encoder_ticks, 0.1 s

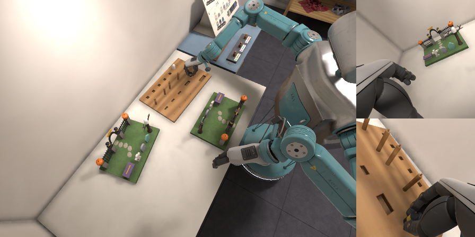R joints 110 58 -115 99 52 -58 80, 603 -358 47, 0 0 -100, 93 -37 0, 8, tips 15 33 124, 22 57 126, 4 56 125. L joints 136 55 -95 106 86 -83 51, 548 256 323, 0 0 -100, -100 0 0, 96, tips 15 12 123, 21 -106 124, 4 -106 125. Torso joints 205. Base. Camera 729 392 941, -2 -45 -89, -100 9 -2
3302,2706,738,3177,2641,1388,2954,8,15,33,124,22,57,126,4,56,125,3599,2668,966,3250,3025,1105,2633,96,15,12,123,21,-106,124,4,-106,125,205,0,0,2048

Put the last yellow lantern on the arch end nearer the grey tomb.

3354,2715,734,3213,2677,1349,2943,0,16,43,122,21,50,124,5,54,125,3598,2669,965,3250,3025,1106,2633,96,15,12,123,21,-106,124,4,-106,125,206,0,0,2048
